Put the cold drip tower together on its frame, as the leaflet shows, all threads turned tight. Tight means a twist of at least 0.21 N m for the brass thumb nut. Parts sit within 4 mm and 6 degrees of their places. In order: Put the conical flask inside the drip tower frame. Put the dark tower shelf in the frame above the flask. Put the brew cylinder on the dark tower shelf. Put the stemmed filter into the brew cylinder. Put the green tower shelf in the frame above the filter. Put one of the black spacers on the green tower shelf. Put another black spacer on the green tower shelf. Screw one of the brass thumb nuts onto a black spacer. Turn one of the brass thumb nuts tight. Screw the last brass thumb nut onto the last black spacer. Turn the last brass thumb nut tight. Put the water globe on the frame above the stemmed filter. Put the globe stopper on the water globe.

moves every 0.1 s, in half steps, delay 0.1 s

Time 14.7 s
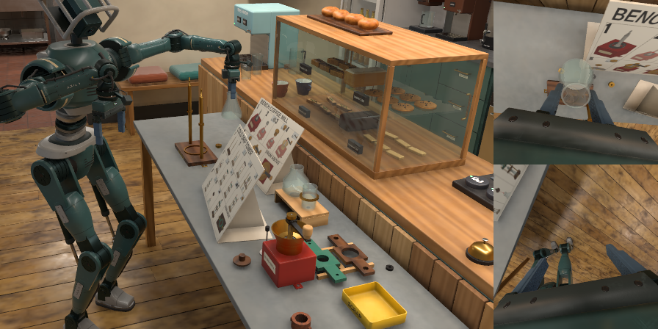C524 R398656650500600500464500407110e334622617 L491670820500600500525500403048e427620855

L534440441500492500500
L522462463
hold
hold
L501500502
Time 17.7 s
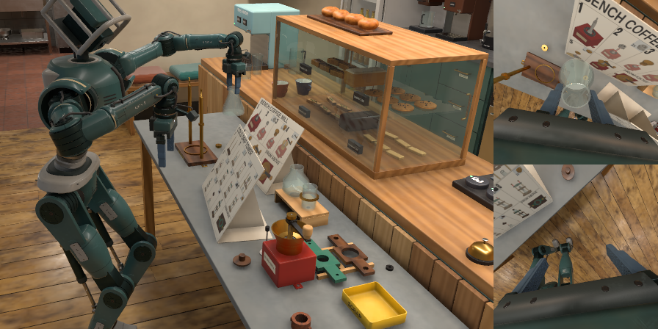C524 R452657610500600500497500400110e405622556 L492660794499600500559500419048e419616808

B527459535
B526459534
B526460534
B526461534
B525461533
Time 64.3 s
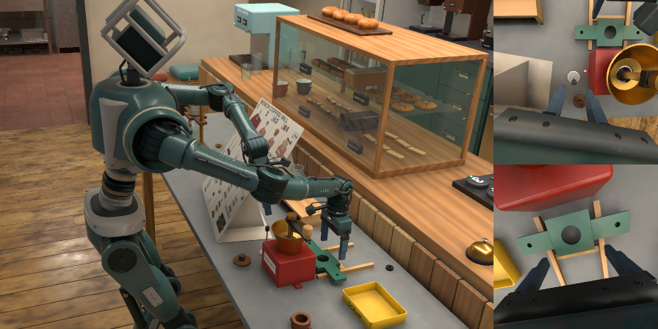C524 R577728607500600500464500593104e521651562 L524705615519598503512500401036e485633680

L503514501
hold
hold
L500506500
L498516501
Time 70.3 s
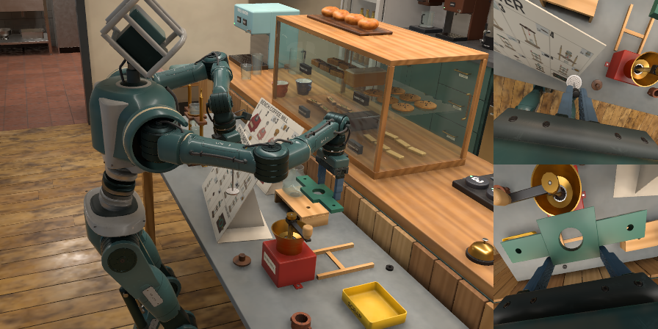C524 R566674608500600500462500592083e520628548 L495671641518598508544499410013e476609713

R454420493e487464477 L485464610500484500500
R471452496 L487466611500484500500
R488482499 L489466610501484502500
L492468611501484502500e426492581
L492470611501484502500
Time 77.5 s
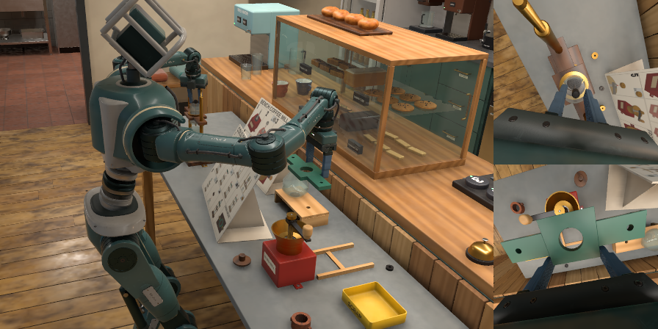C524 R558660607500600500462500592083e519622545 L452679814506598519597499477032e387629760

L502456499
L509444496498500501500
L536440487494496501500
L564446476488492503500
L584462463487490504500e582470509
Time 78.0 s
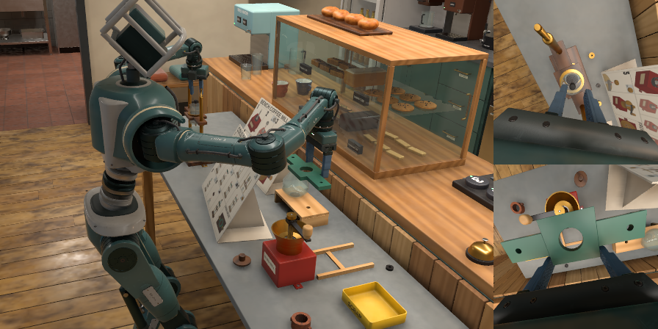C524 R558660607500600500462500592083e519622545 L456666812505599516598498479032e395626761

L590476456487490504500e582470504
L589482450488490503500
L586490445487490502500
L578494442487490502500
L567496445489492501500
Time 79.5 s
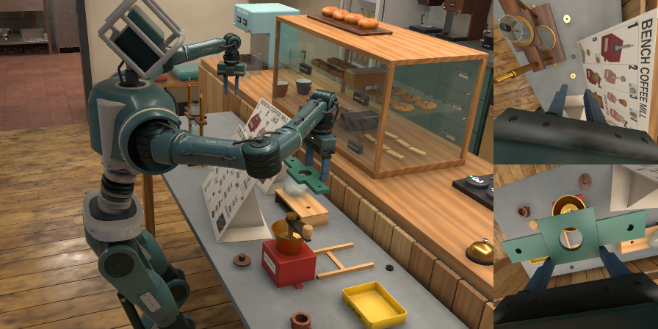C524 R555660593500600500468500595083e509623531 L495661784500600500599500484032e428620754

B476471436
B473468428
B471466423
B470465420
B470466421
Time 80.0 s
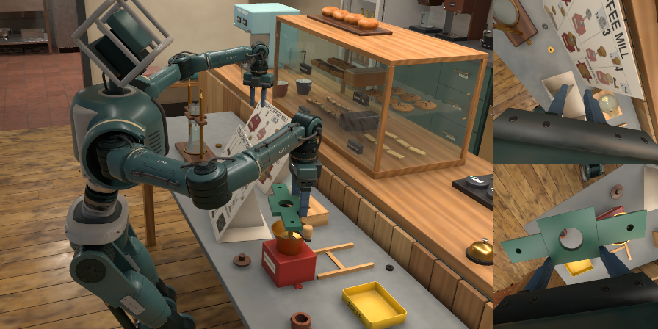C524 R534660540500600500493500600083e473623490 L523660740500600500592500460032e452620726

B471467423
B473469428
B475471434
B479475443
B483479454
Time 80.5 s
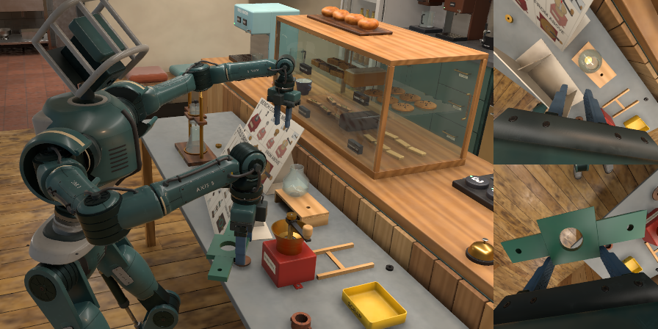C524 R499660492500600501519499598083e428623461 L540660688500600500578500438032e468620695

B488485466
B493491479
B498496490
B503500491
B508502482
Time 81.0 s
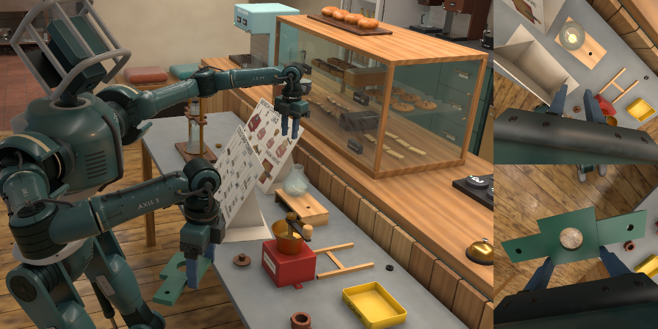C524 R484660478500600500528500596083e415623455 L543660669501600500572500431032e472620685

B514504468
B520505455
B525505444
B528506436
B531507428
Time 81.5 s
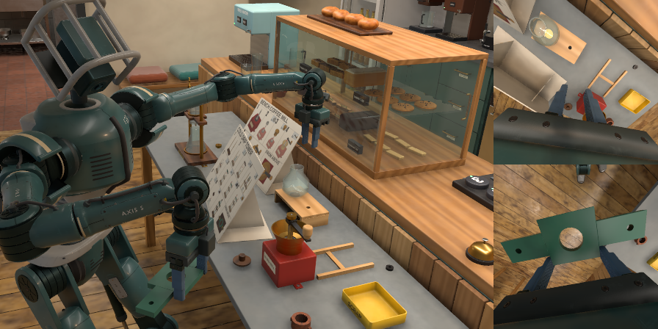C524 R477660464500600500542500591083e404623450 L564660644500600500561499421032e498620668

B534507423
B535507421
B535507421
B534507422
B532506426
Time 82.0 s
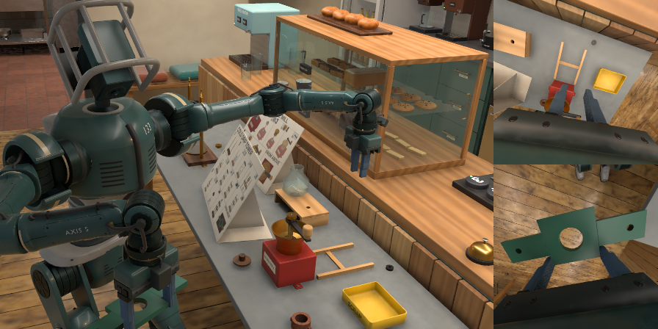C524 R459660440500600500565500576083e384623448 L592660589500600500537500407032e536620630

B530506432
B526506440
B522505451
B516504463
B511503476
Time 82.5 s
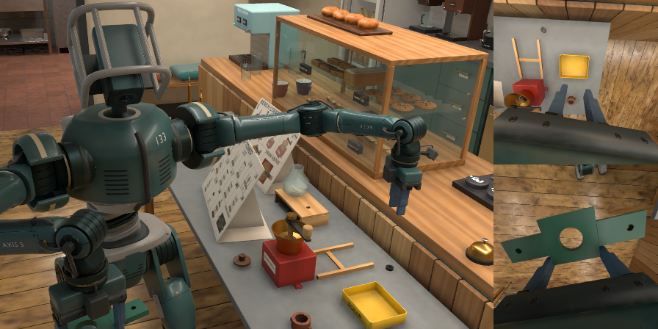C524 R440660426500600500580500560083e370623449 L603660542500600500516500401032e555620597

B505502488
hold
hold
hold
hold
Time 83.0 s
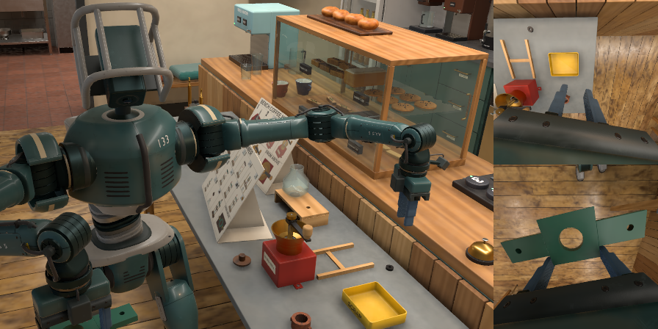C524 R437660424500600500582500557083e369623449 L603660536500600500513500401032e557620593

hold
hold
L506526526501500497514
L515554553500500496500
L520572573500500496500
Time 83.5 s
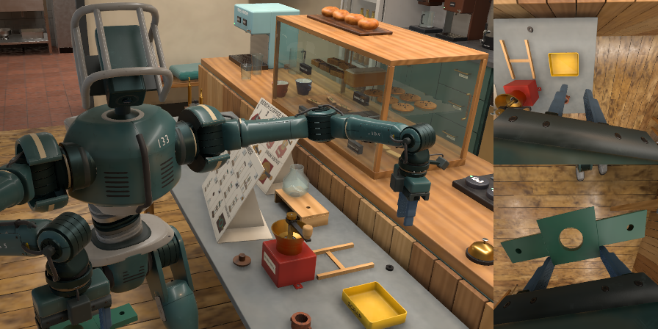C524 R437660424500600500582500557083e369623449 L604664539502600500513500401037e557622598

L520576577502502495500
L520578577501502493500
L521578579501500493500
L521578581501500493500
L522578578501500493500
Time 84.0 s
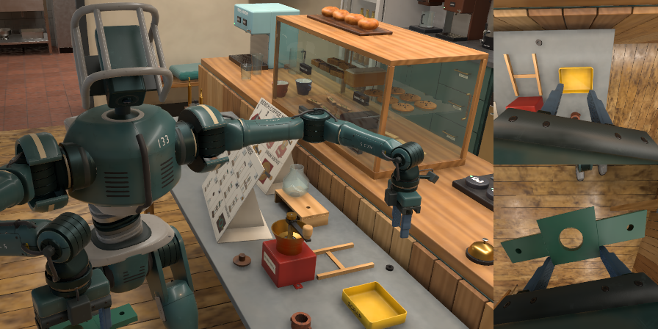C524 R437660424500600500582500557083e369623449 L610684558507600501513500401046e554629614

L521578579501500493500
L521578579501500493500
L521578579501502493500
L521578579501502493500
L522578578501500493500
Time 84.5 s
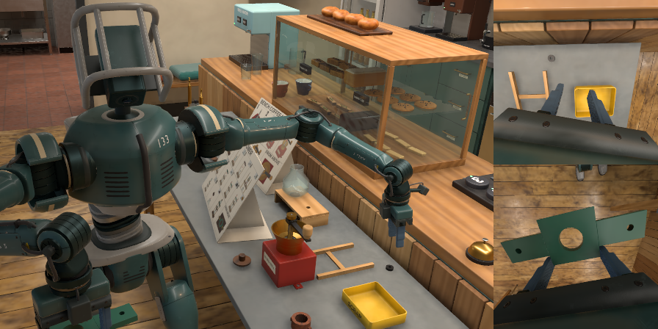C524 R437660424500600500582500557083e369623449 L615704579513599501512500401046e550632623

L522580578501500493500
L522582574501502493500
L520582564502502495500
L514574542502500495500
L508560521
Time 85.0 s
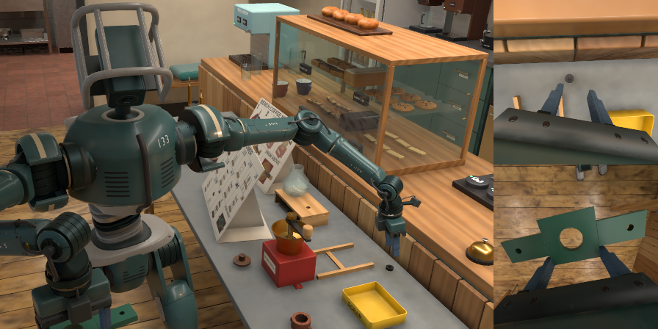C524 R437660424500600500582500557083e369623449 L621726597519598502511500401046e551636621

L504534507
L501512502
hold
hold
L500506500
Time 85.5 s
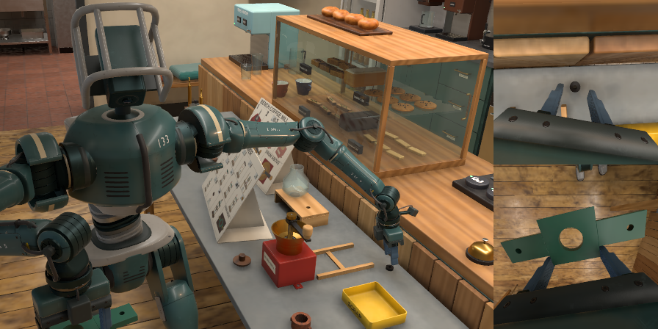C524 R437660424500600500582500557083e369623449 L622732599520598503512500401046e551637619

L502512499
L503522501
L503528501
L503530501e507512477
L502528499
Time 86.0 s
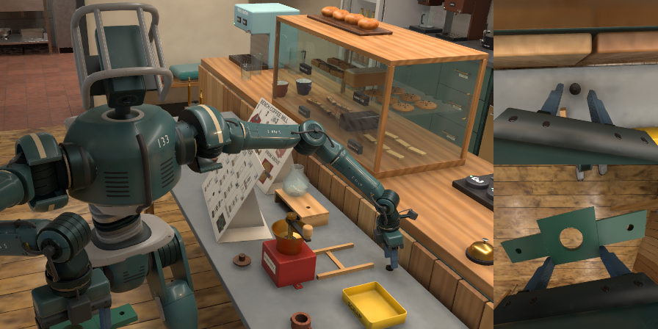C524 R437660424500600500582500557083e369623449 L622737599519598503512500401046e552640615

L502520499
L500514500
L500506500
hold
hold
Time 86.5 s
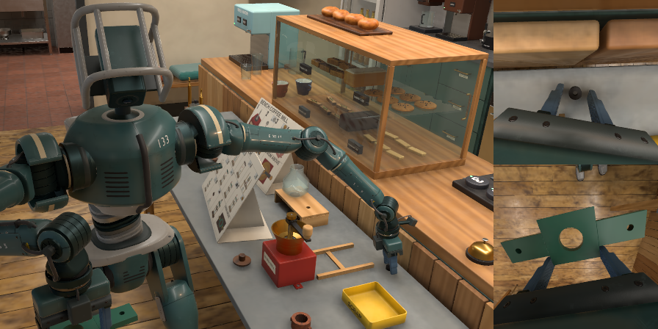C524 R437660424500600500582500557083e369623449 L622741599520598503512500401046e553642613

L500500500500500500492
hold
hold
L500500500500500500492
hold
L500500500500500500492
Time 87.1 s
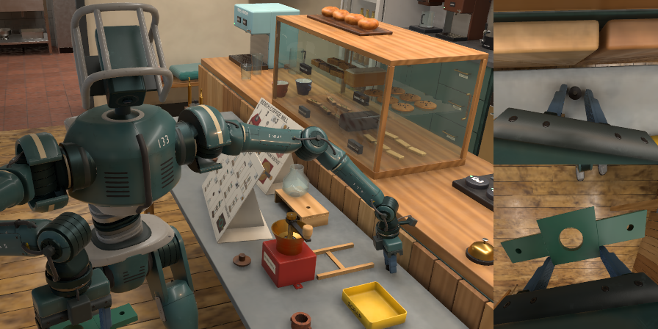C524 R437660424500600500582500557083e369623449 L622741599520598503512500401030e553642613

hold
L500500500500500500492
hold
L500500500500500500492
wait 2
L497482499
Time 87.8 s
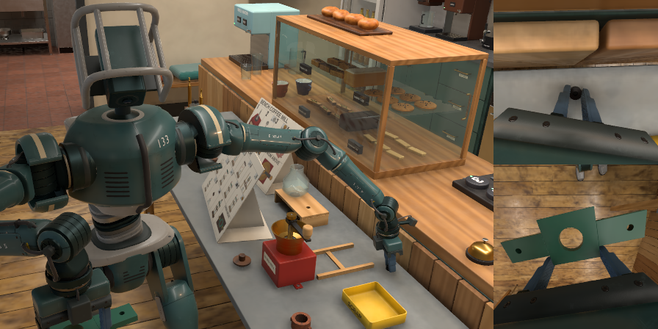C524 R437660424500600500582500557083e369623449 L622741599520598503512500401021e553642613

L493460495
L476438478498500501500
L456428459497500504500
L441426447
L431430440500500504500
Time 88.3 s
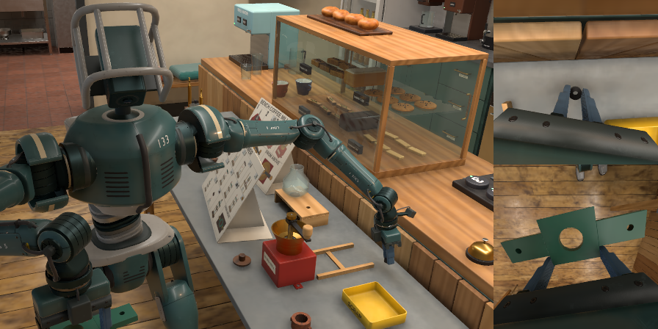C524 R437660424500600500582500557083e369623449 L616728593519598502512499401021e549634625

L427434438500500504500
L426436436499500507500
L426438434
L426438434500500504500
L424438435500500504500
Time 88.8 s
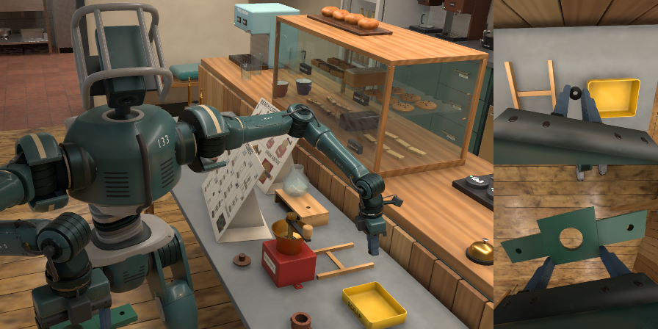C524 R437660424500600500582500557083e369623449 L597710577516599502511500401021e544631632

L422440436498500505500
L422442436499500507500
L419442435
L418444433498500505500
L418444436498500505500
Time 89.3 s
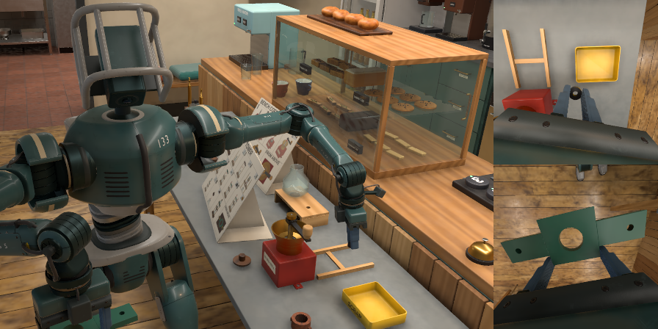C524 R437660424500600500582500557083e369623449 L577694561513599501511500401021e546630630

L418444437499500507500
L418444437
Re501500502 L419444439500500504500e526488447
L417444440500500504500e526482443
L417442440500500504500
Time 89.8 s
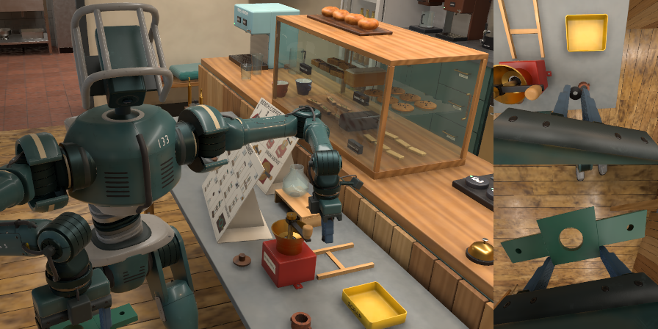C524 R437660424500600500582500557083e369623449 L556679545509600501511500401021e552628618

L416444441500500504500
L417444440498500505500
L417444440498500505500
L417442438498500505500
L417444438500500504500e505458404
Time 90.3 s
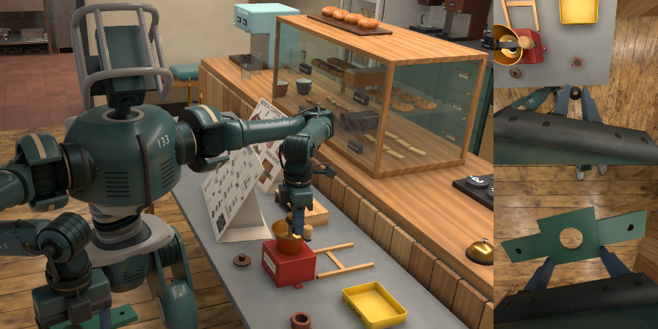C524 R437660424500600500582500557083e369623449 L534665530506600500511500401021e557622597

L419444439500500504500
L419444439498500505500
L418442437498500505500
L419444439500500504500
L427450446500500504500
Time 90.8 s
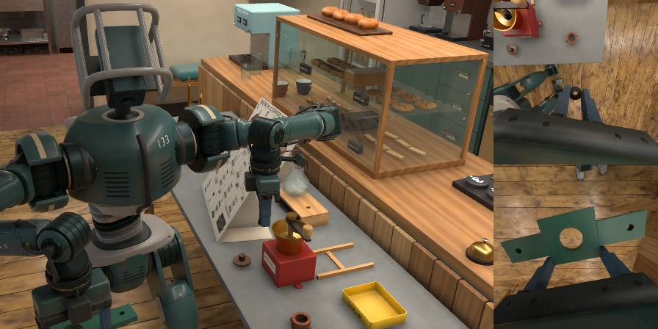C524 R437660424500600500582500557083e369623449 L512650514502600500512500401021e553611571

L441460457e473466440
L465476475e482476469
L488490490498500501500
hold
L503500501
